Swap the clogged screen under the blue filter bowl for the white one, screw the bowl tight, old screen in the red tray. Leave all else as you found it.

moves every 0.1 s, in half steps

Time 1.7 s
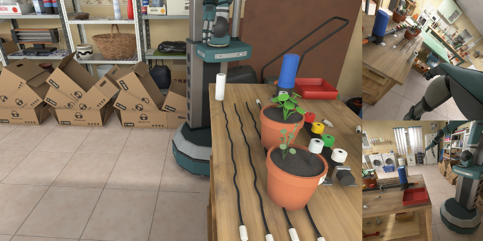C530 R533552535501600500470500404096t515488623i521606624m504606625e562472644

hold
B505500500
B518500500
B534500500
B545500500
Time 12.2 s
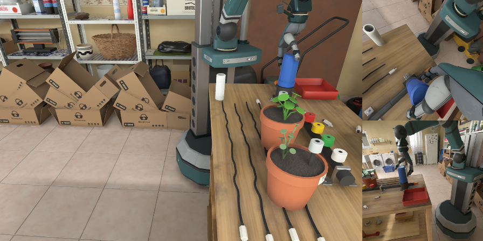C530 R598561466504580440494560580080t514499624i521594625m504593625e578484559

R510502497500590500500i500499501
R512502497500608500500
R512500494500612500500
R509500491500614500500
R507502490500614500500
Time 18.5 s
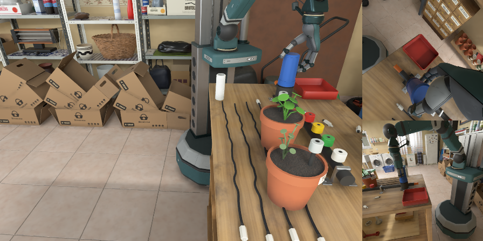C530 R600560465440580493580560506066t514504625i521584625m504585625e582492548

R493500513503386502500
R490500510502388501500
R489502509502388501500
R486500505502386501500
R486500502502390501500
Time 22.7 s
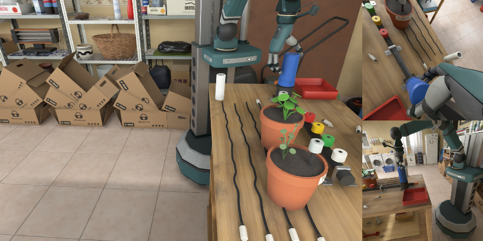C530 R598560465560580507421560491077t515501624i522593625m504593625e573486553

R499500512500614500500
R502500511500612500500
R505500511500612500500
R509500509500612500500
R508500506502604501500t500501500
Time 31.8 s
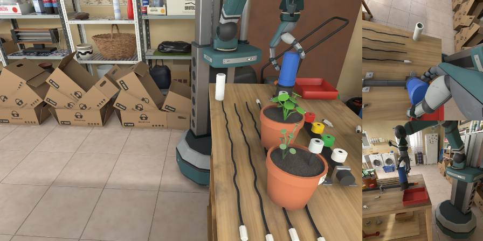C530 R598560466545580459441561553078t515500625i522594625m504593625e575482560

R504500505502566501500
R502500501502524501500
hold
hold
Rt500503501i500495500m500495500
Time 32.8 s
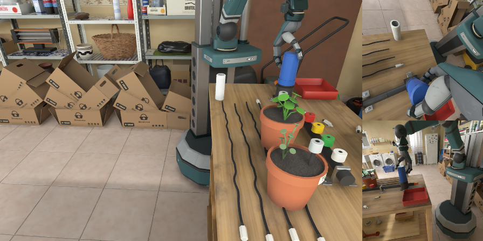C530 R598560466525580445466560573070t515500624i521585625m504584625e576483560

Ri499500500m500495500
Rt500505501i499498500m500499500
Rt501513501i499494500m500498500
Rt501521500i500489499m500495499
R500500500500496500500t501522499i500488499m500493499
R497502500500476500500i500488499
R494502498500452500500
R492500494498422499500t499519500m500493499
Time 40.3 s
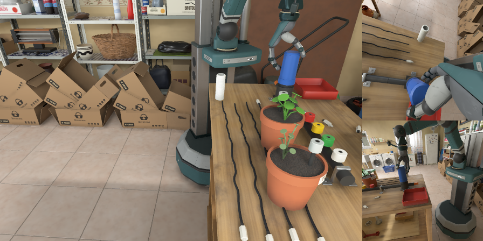C530 R598559466545580459441561553078t515500624i521593625m504593625e574483559

R507500507500606500500
R504500505502566501500
R502500501t500501500
R500500500500504500500
R500500500500500500500
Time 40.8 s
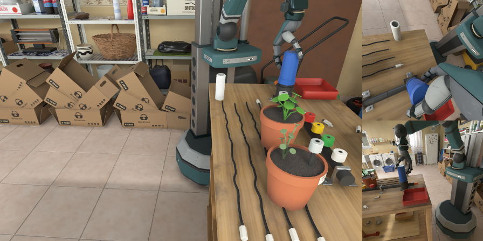C530 R598559466525580445467560572078t515500624i521593625m504593625e576483560

Rt501500500i500495500m500495500
Rt500499500
Ri500495500m500495500
Ri500495500m500495500
Ri500495500m500495500
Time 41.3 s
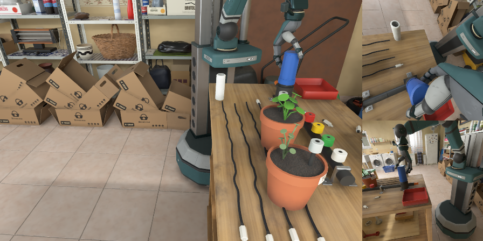C530 R598559466525580446466560573073t515499624i521587625m504586625e576483560

Ri500495500m500495500
Ri501500500m500495500
Rt500501500i500499500m500500501
Rt500507501i500496500m500498500
Rt500508501
R498500499500496500500i500495500m500497499
R497502498500478500500t500507500i500494500m500496499
R495504496500454500500t500508501
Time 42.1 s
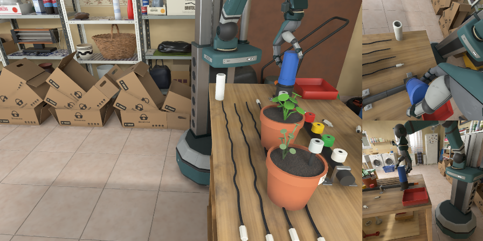C530 R598559466529580448461560570069t515501625i521585625m504584625e576483560

R493502493498426499500t500509501i500493500m500496500
R493502490498404499500t500511501i500493500m500495500
R495502489500392500500t500513500i500492499
R497502488500390500500
R499504487498392499500t499514500i500490499m500494499
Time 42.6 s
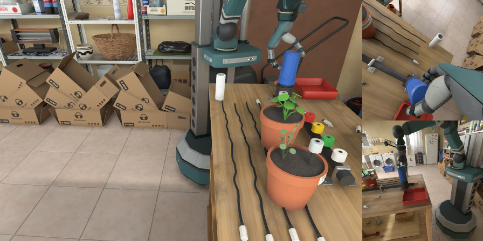C530 R597559465559580489422560516068t516502625i521584625m504584625e574484556

R501502488498392499500
R505502489498392499500
R507504490498390499500t497514500
R510504493498390499500
R512504494500392500500
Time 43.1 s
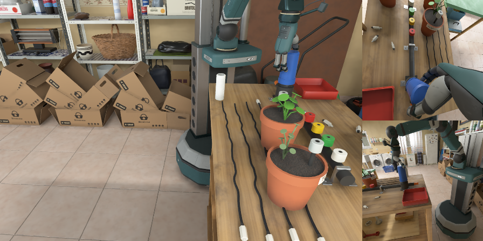C530 R597559464545580540440560447067t515502624i521584625m504584625e574491548

R514504498500392500500
R514504501500390500500
R513504502502390501500
R514504505502394501500
R510504507502414501500
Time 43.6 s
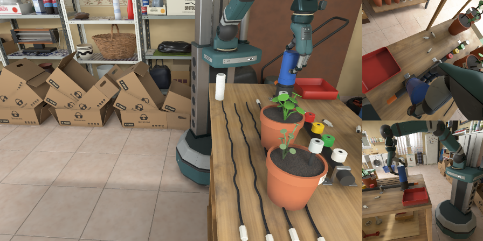C530 R599559464485581557521559422067t514503624i521584625m504584625e578496543

R505504506503438502500
R501504506504466501500
hold
R499504504
hold
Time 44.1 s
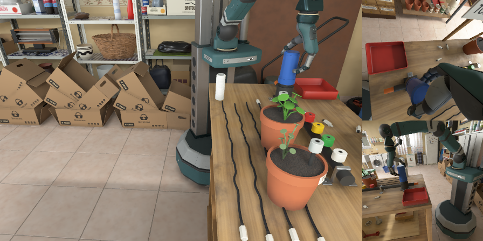C530 R599559464469581550542559431067t514503624i521584625m504584625e579497542

Rt500510501i500492500m501494499
Rt500503500i500497500m500498500
Rt500499500i500501500m500501500
Rt500497500i500503500m500503500
hold
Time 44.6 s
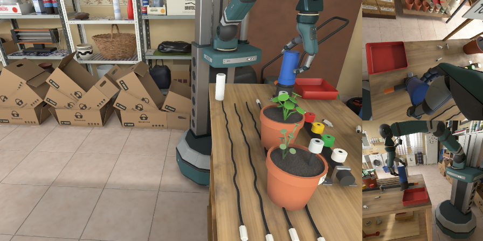C530 R599559464469580551542560432071t515501624i521586625m504586625e579497542

Rm500502500
R499500502498502499500
R498498503485508497500t500503500
R496494505471514492500
R497490508459522488500
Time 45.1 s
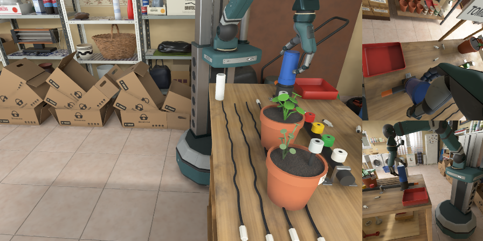C530 R599559464474586544539551423072t515501624i521588625m504588625e578491548

R497490508453524483500t500502500i500503500m500503500
R497490508451526482500
R497490508454524479500
R498492506460520481500
R498496506469514485500
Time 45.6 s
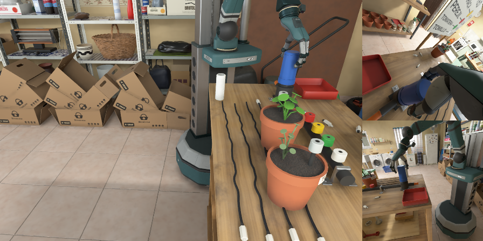C530 R599557465496600508525509403073t515503624i521590625m504590625e572477570

R498498503481508492500
hold
hold
hold
Rt500506500i500493500m500494500
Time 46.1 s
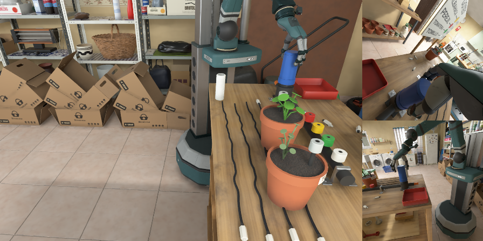C530 R599557465500600500521500402073t515503624i521590625m504590625e571475574

Rt500512500i500487500m500488500
Rt500512500i500487500m500488500
Rt500511500i500495500m500490500
Rt500503500i500495500m500495500
Rt500499500i500499500m500501500
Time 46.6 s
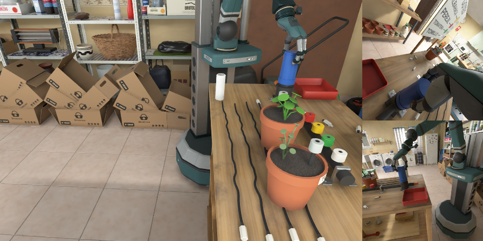C530 R599557465500600500522500402049t515514625i521578625m504577625e571475574

Rt501502500i500496500m500500499
Rt501508499i500495499m500499499
hold
R500496500499498502500t500509499i499493499m500496500
R500492500499494504500
R500492500498492506500
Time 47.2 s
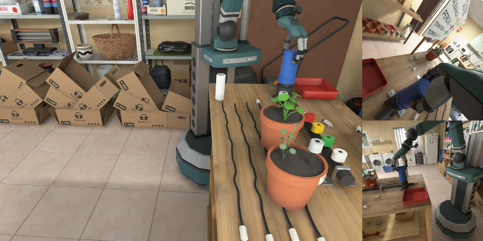C530 R599556465498600499524500403047t515515624i521577625m504576625e571475574

R500492500499492504500
R500488500
R500478500500500500500
R500458500501502498500
R500438500500504497500
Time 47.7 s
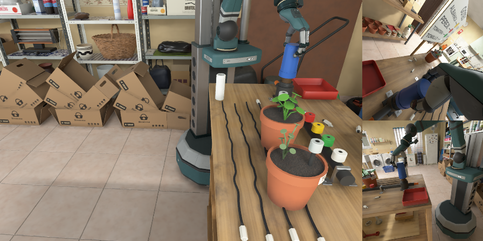C530 R599549465497600499526500403047t515515624i521576625m504576625e571475576

R498416499501506496500
R493402503501508496500
R470418518502510497500
R444444533501512498500
R424478547501516498500
